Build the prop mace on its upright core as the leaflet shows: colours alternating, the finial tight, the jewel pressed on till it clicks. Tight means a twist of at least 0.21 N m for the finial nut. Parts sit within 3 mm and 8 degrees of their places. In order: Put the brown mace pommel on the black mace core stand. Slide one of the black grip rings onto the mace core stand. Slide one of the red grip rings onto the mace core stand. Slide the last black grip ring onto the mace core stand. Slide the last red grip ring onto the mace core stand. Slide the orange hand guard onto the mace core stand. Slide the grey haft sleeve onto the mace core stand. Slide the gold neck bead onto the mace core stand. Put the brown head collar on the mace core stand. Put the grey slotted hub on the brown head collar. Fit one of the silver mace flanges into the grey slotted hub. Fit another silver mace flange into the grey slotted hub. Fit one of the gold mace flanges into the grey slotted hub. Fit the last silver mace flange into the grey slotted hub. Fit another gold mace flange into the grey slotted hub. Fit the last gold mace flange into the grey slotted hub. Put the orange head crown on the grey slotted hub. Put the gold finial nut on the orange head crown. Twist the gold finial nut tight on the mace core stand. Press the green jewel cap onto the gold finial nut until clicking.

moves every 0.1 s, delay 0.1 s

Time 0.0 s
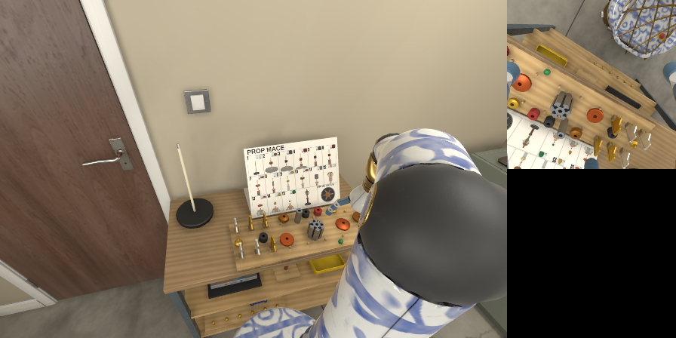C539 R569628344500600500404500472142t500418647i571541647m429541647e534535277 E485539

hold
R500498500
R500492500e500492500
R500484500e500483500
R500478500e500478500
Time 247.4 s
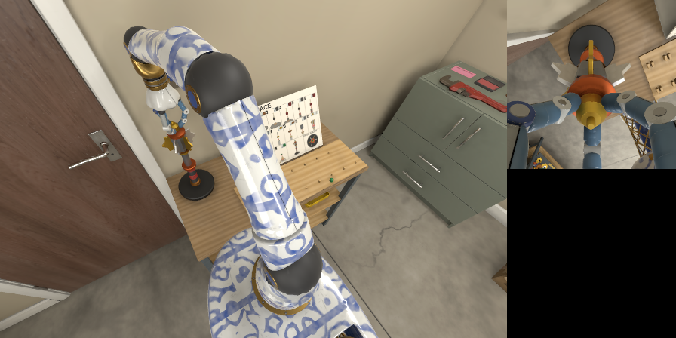C554 R435627383500600500588500453024t500480646i517510645m484511646e488550322 E471554

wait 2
Rt500515493i485490492m517486489
R498499499t500507498i493495497m508492496
R498498499t500499500i500500501m500499500
R498498499500499500500i501500500m499500500
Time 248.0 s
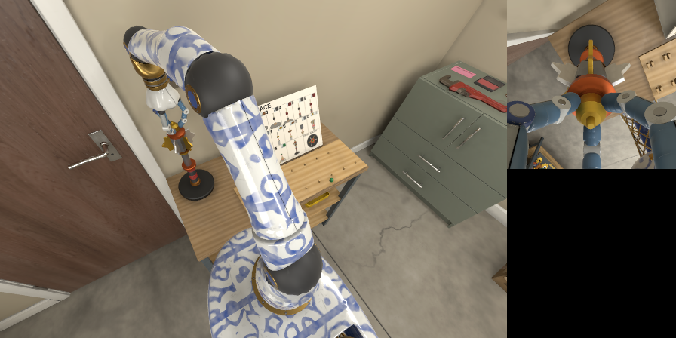C554 R435627382500600500588500452025t500479646i517510646m483510646e488550322 E471554

R498499499500493500500t500499499i501500499m498500499
R499500500500474500500t500498500i501500499m498500500
R500500500500455500500t500497500i501500499m497501500
R500500500500445500500i501500499
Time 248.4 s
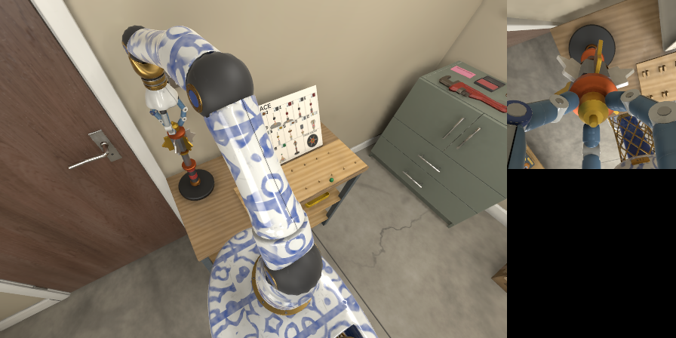C554 R434626382500600500597500477030t500477646i520512646m481511646e488550323 E471554

R500500500500443500500i501500499
R500500500500443500500m499501500
R501500500500442500500
R501500500500442500500t500499500i501501501m498501500e510503509
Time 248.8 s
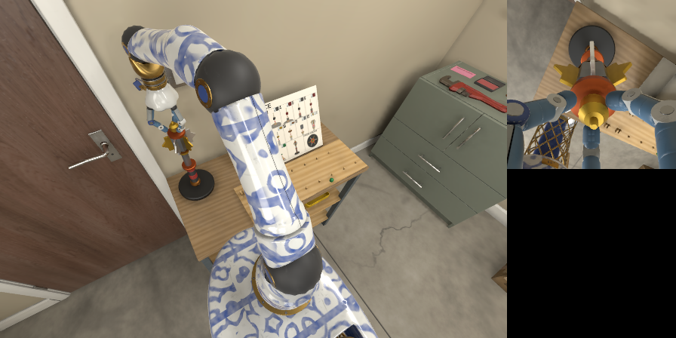C554 R434627382500600500581500558033t500475646i521512645m479512646e491551325 E471554

R500500500500442500500m498501500
R500499501500442500500t500499500i502501501
R500499500500441500500t500499500
R500500500500442500500
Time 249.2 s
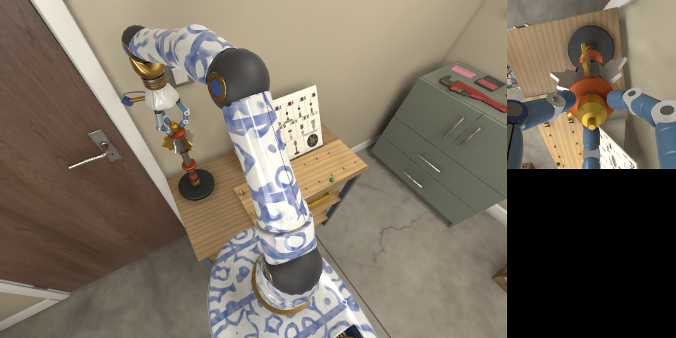C554 R434626382500600501508499600036t500474646i523513646m477513646e494552328 E471554

R501500500500442500500
R500500500500443500500e509506511
R500500500500442499500
R501500500500442499500
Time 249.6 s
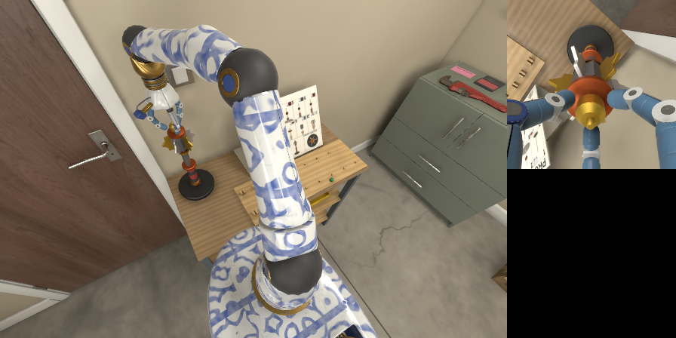C554 R434626382500600501430499571037t500473646i523513646m477513646e498553332 E471554

R500500500500442500500
R500500500499442500500
R500500500499441499500e508509511
R500500500500442500500
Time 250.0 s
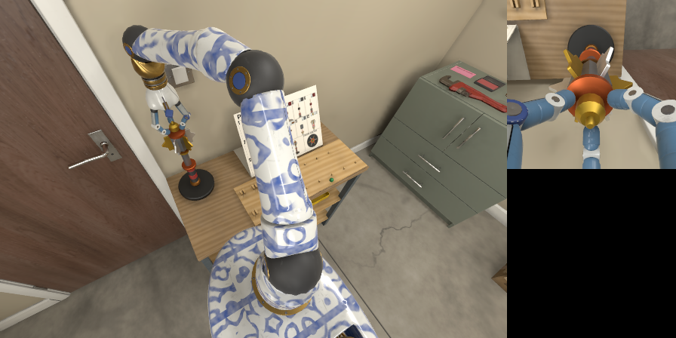C554 R434626382500600500400500492037t500473646i523513646m477513646e501556335 E471554

R501500500500442500500
R501500500500442500500
R500500500500443500500
R500500500500442500500e507510510
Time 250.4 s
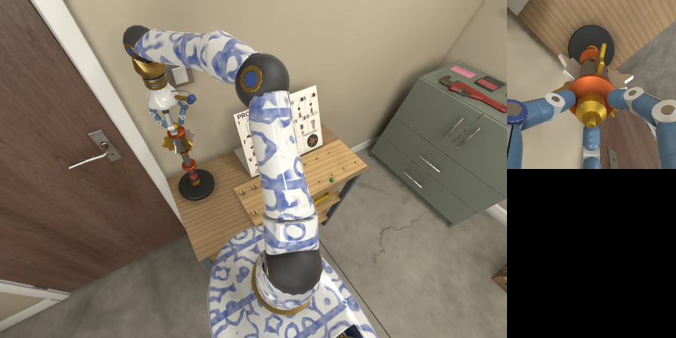C554 R434626382500600500442500419037t500473646i523513646m477513646e504559340 E471554

R500500500500442500500
R500500500500442500500
R500500500500443500500
R500500499500442500500e505512510
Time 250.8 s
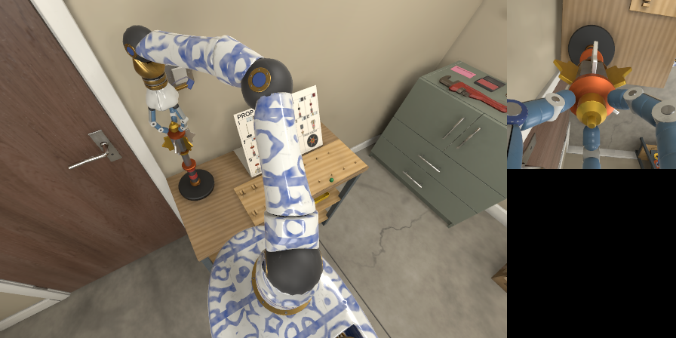C554 R434626382500600500524500403037t500473646i523513646m477513646e506563344 E471554

R500500500500446500500
R501500500500466500500
R500500500500487500500
hold
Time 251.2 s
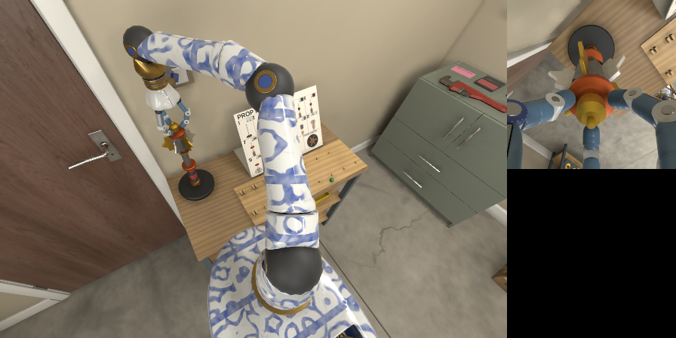C554 R434626382500600500576500435037t500473646i523513646m477513646e508568347 E471554

hold
R500500500500502500500t500502500i499499500m502499500
R500500499500506500500t500504500i497498500m504498500
R500500499500523500500
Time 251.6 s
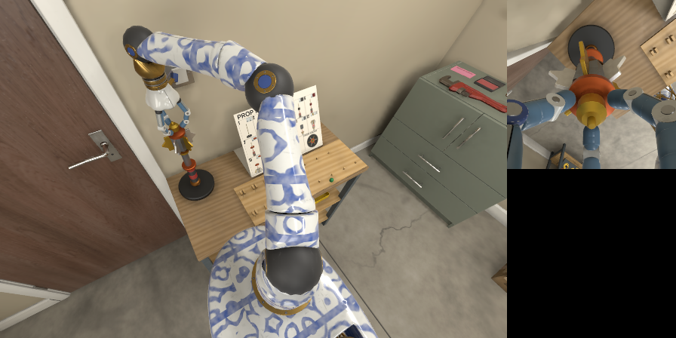C554 R434627382500600500575500434036t500474646i523513646m478513646e507568347 E471554

R500499500500541500500t500504500i496498500m504498500
R500499500500551500500t500504500i496499500m504498500
R500500500500554500500t500504500i496498500m504498500e497492493
R500500500500555500500t500501500i500501500m500499500
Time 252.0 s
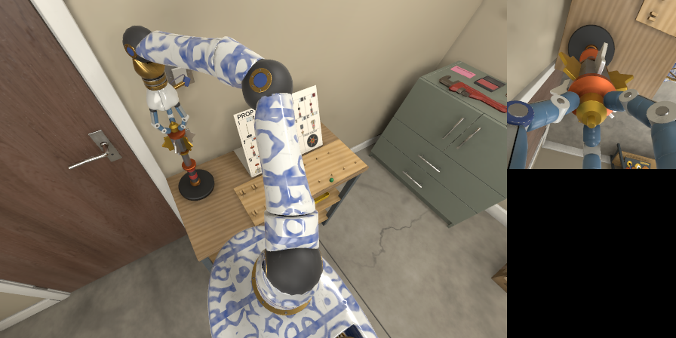C554 R434627382500600500524500403028t500478647i519511646m482511647e506564344 E471554

R500500500500555500500t500506497i492496496m507495496
R500500500500555500500t500512494i485492492m514490491
R500499499500554500500t500516492i479489488m519488488e496492492
R500499499500554500500i481490490m518489490
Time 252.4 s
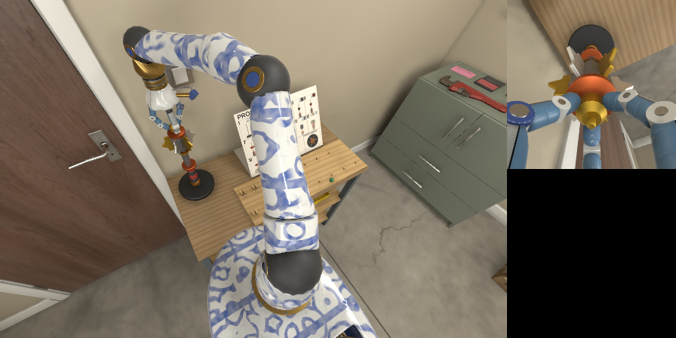C554 R434627382500600500446500416025t500479646i518510646m483510645e504561341 E471554

R500498499500555500500
R500498499500555500500
R500498499500555500500
R500498499500554500500e495495493
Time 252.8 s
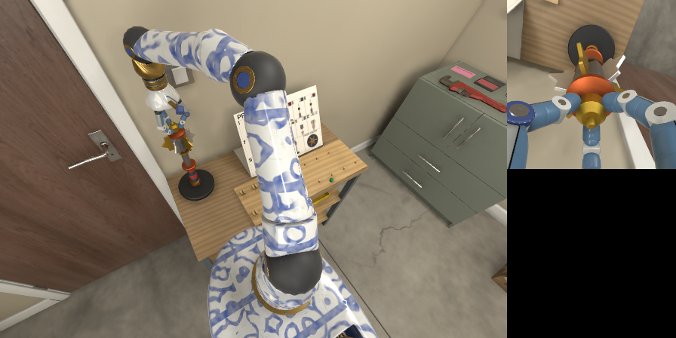C554 R434627382500600500402500481024t500480646i518510645m483510646e502557337 E471554

R500498499500554500500
R500498499500554500500
R499498499500554500500
R499498499500555500500
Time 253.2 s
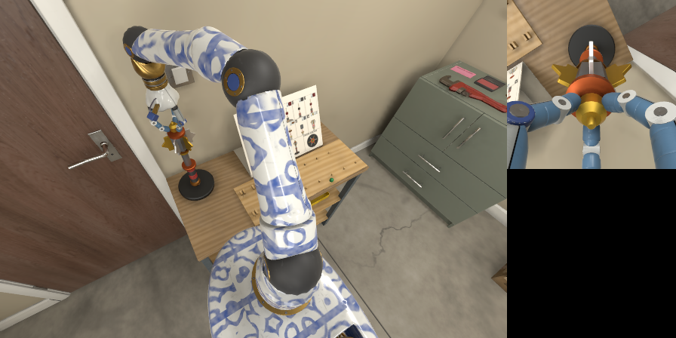C554 R435627382501600500418500558024t500480646i517510645m483510646e499555334 E471554

R499498499501555500500
R499498498501554500500
R499498499500554501500e496496494
R499498499500555501500
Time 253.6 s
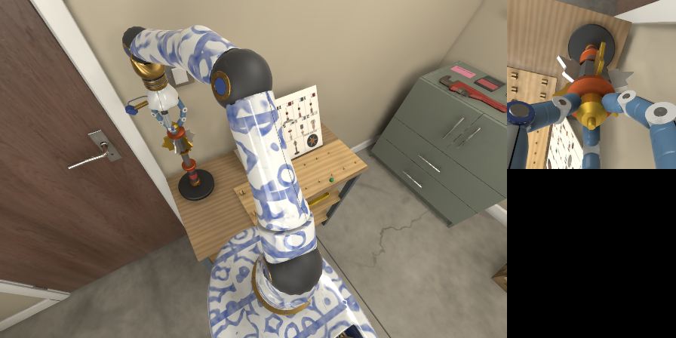C554 R435627382501600500486500599024t500480646i517510646m483510646e495553330 E471554

R499498499500554500500
R498498499500554500500i483488490m519489489
R498498499500554500500
R499498499501554500500
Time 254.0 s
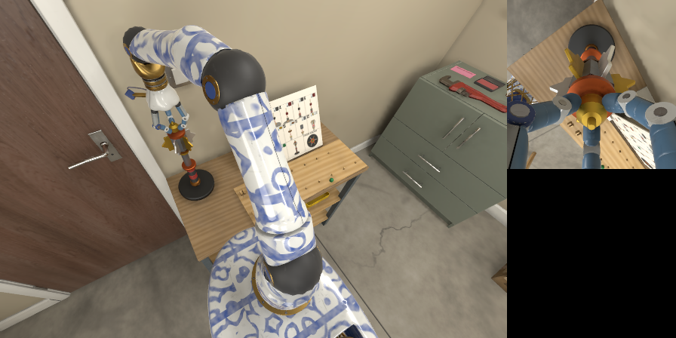C554 R435627382501600500562500578024t500480646i517510646m483510646e493552327 E471554

R498498499501554500500
R498498499500554501500e495499495
R499498500500554501500
R499499500500554500500
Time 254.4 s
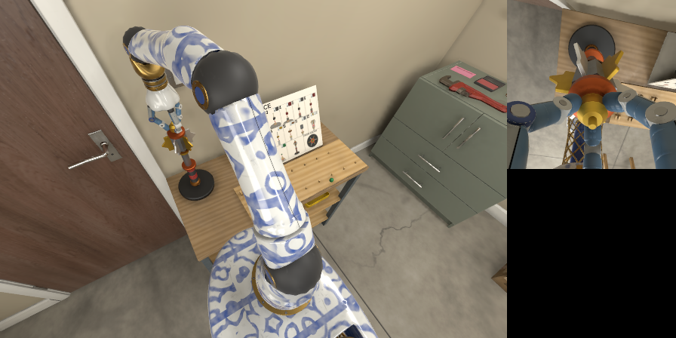C554 R435627382500600500600500509024t500480646i518510646m484511646e490551324 E471554

R498498499500551500500
R499498500501532500500i481489489
hold
R499498500500501500500
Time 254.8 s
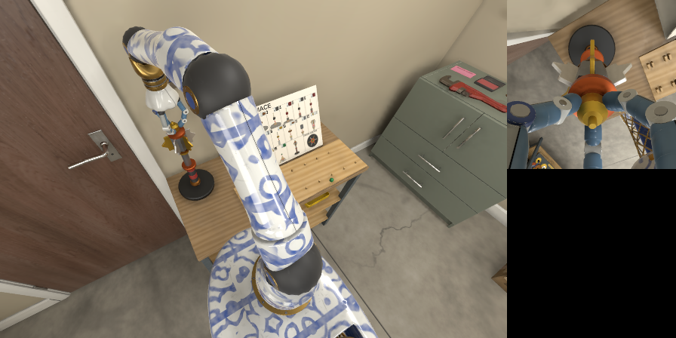C554 R435627382500600500588500452024t500480646i519510646m484511646e487550322 E471554

hold
hold
R499498500500501500500t500510495i485491492m513490492
Rt500504499i495497498m504497498
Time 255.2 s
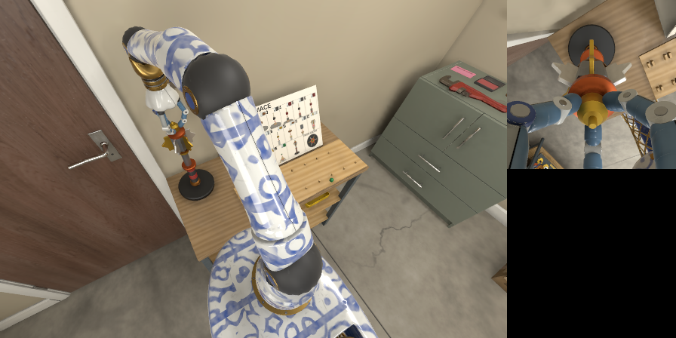C554 R435627382501600500587499451024t500480646i519510646m484511646e487550322 E471554

R499498500500498500500t500499500i501500500m499500500
R499499500500492501500t500499500i501501500m499501500
R500499500500475501500t500498500i501501500m499501500
R500499500500457500500t500497500i501500500m498501500
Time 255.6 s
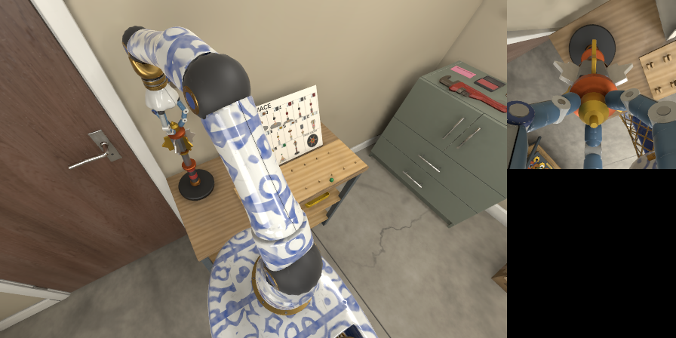C554 R434627382500600500591500459028t500479646i521512647m483512646e487550322 E471554

R500500500501448500500t500497500i502500500m497501500e509501507
R501500500500445500500i502500499
R501500500500444500500
R500500500500444500500t500499500m498501500
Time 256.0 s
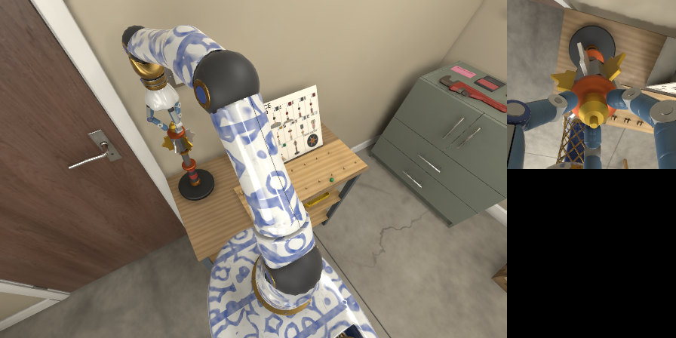C554 R434626382500600500594500534033t500476646i523512646m480513646e490551324 E471554

R500500500500445500500t500498500i500501500
R501500500500444500500m498500500
R501500500500444500500i500501501e509503509
R500500500500445500500t500499501
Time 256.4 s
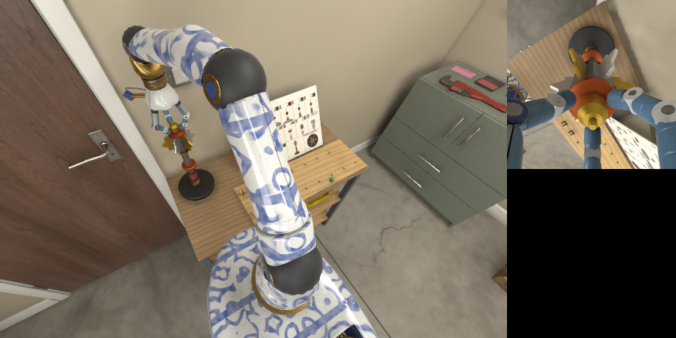C554 R434627382500600500538500593036t500474646i523513646m478514646e493551327 E471554

R500500501500445500500m499500500
R500500500500445499500
R500500500500445499500
R501500500500445500500e509505510
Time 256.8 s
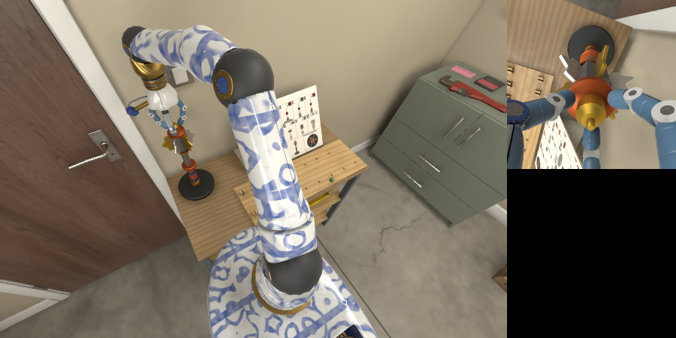C554 R434627382501600500458500591038t500473647i523514647m477513646e496553330 E471554

R501500500500444500500
R501500500500445500500
R500500500500445500500
R500500500500445500500
